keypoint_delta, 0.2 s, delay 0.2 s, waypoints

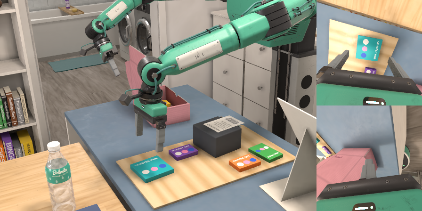R -201 540 1631, 40 83 -39, -20 49 85, 0. L -54 558 1057, -9 99 -5, -51 -1 86, 110. Base. Camera 676, -2 39 92, 100 5 0

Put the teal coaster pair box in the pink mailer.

R500501501499499499499499500 L499570500503500500501500500 B500500500
